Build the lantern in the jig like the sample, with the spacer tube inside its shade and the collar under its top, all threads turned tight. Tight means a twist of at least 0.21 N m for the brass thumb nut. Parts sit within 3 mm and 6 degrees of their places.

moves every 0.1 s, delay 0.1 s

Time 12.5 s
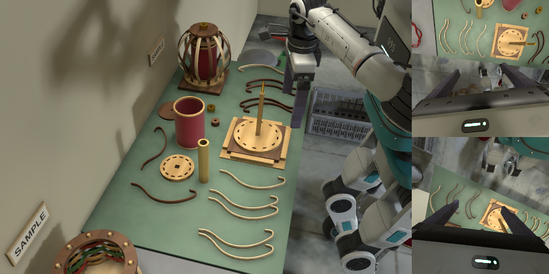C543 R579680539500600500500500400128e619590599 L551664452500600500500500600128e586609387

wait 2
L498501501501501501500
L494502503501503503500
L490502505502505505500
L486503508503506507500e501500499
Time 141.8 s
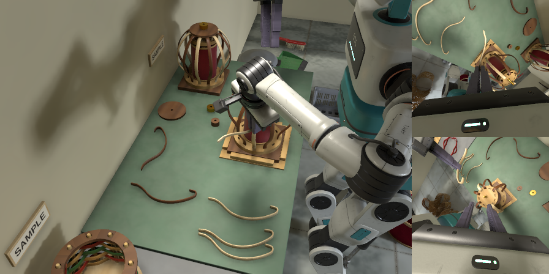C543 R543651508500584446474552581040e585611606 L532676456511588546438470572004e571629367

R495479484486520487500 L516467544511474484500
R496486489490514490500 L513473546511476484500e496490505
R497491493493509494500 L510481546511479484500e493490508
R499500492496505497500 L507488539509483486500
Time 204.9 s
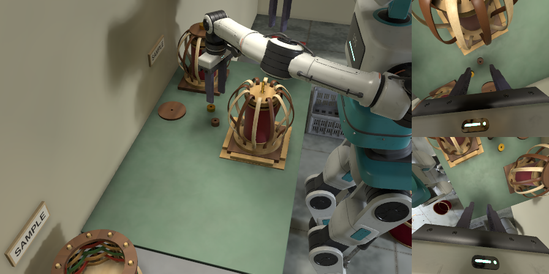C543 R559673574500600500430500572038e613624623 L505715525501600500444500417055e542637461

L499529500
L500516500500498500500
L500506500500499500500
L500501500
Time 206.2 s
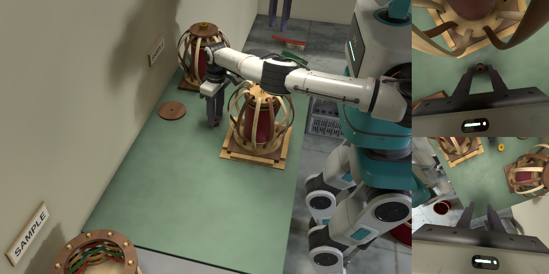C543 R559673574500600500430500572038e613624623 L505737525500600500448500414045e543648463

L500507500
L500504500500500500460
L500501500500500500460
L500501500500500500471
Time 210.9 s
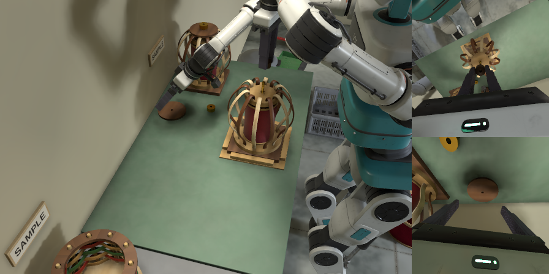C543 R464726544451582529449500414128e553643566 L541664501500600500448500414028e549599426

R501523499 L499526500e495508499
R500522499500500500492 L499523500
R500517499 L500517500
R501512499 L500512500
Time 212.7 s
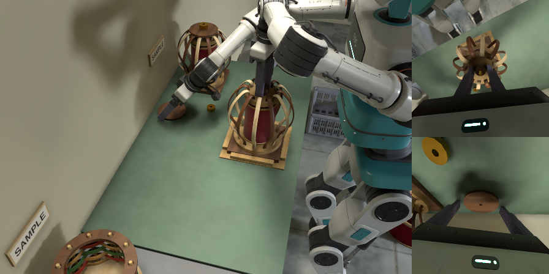C543 R464737544451582529449500414120e553650564 L540687501500600500448500414039e544607427

hold
L500493500
L500480500
L500467499500501500500
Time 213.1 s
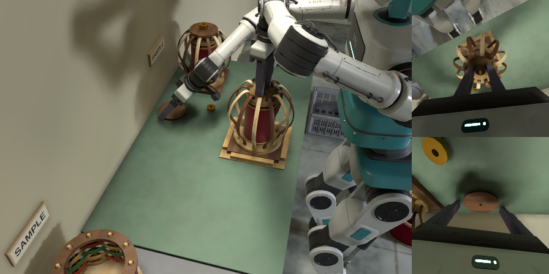C543 R464737544451582529449500414120e553650564 L540683501500600500448500414039e545606427

L502456498500503500500
L510465490499506499495
L523489477498510498500
L531509468498512498490e504500473
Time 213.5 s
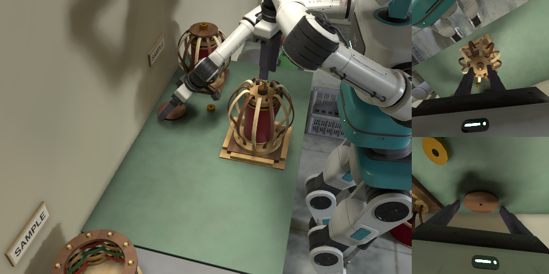C543 R464737544451582529449500414120e553650564 L545670496501600499440500420039e548601422

L533516467499512498500e504502472
L528515474499510498492
L518510482499507498500
L509511490499504498500
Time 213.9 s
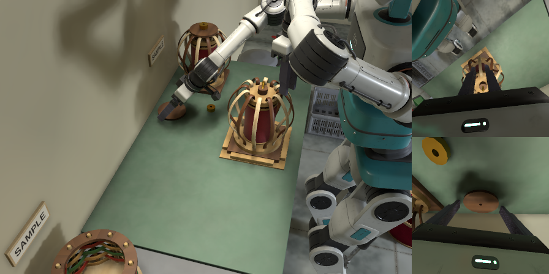C543 R464737544451582529449500414120e553650563 L557676484502600497429500429027e549603411

L504517496
L501524500
L500528501
L500529500
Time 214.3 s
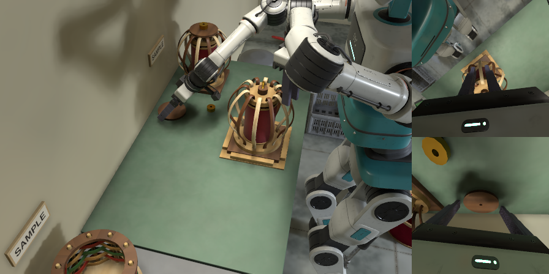C543 R464737544451582529449500414120e553650563 L558686484504600497428500430027e547607412

L500529500
L500529500
L500529500
L500525500e496508505
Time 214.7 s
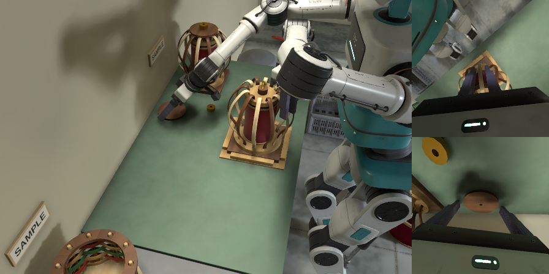C543 R464737544451582529449500414120e553650563 L558700483504600496428500430027e543613414

L500518500
L500510500
L500504500
hold
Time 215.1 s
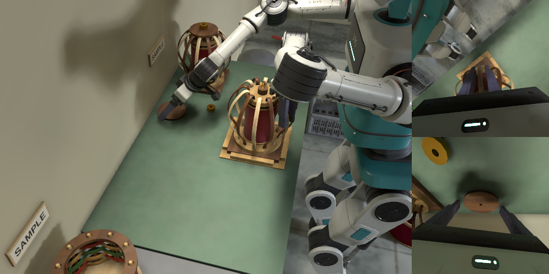C543 R464737544451582529449500414120e553650564 L558704483504600497428500430027e543614415

hold
L500500500500500500472
hold
hold
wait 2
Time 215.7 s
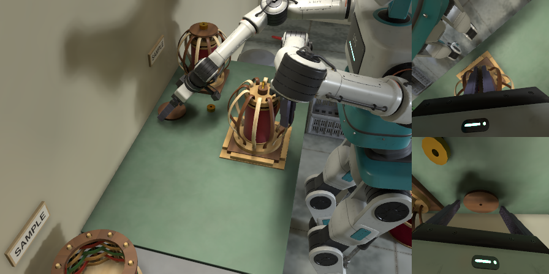C543 R464737544451582529449500414120e553650564 L558704483504600497428500430011e543614415

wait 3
R500500500500500500460 L500500500500500500517
R500500500500500500460
R500500500500500500460
hold
R500500500500500500460
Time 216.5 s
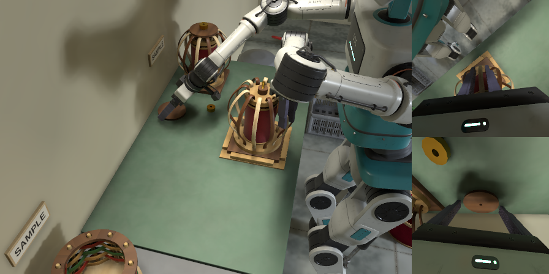C543 R464737544451582529449500414100e553650564 L558704483504600497428500430028e543614415

R500500500500500500490
R500493500500500500490 L500493500
R500481500500500500490 L501481499
R500466500 L502467498500500500505
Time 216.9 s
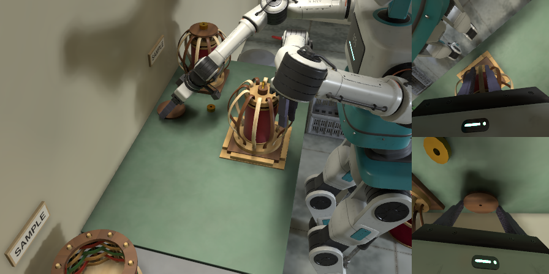C543 R464734544451582529449500414099e553648565 L558700483504600497428500430028e543613414

R500455500 L503456497
R500449499500499500500e503467509 L502451496500500500509
R500448499 L500450495
R504449497500498500500 L495458485500500500503
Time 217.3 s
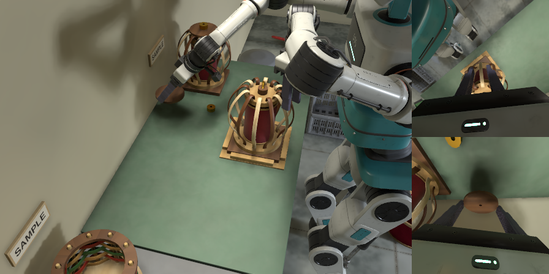C543 R465710543450582529450500413099e554635569 L558677481503600497428500430040e549605409

R511451494500498500500 L489474468500500501500e516497465
R519456489500498499500 L486489456e517507454
R527461484500497499500 L485498451500500500500e519514452
R533468481500497500500 L484502450500500500500
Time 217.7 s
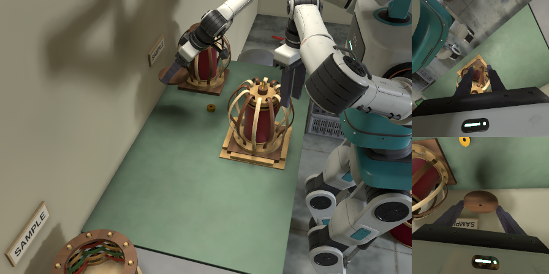C543 R472693539449582526454500411099e558622574 L553672465502600498428501430040e557607391

R538474480500497500500 L484502451500500501500
R540477478500497499500 L484502451500500501500
R541478477500497499500 L484502450500500501500
R541478477500497499500 L484502451
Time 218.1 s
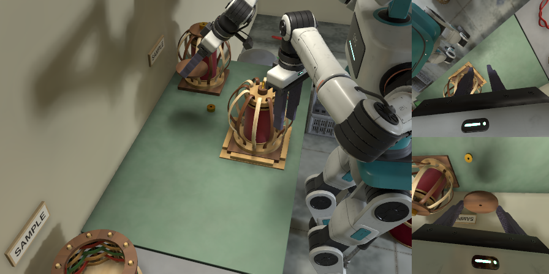C543 R492680528448582524459500409099e563613577 L545673440501600500428501430040e568618372

R541478477500497499500 L485502453500500501500
R540478477500497500500 L487501462
R540478476500496500500 L491501474499500501500
R540478477500496499500 L495501486
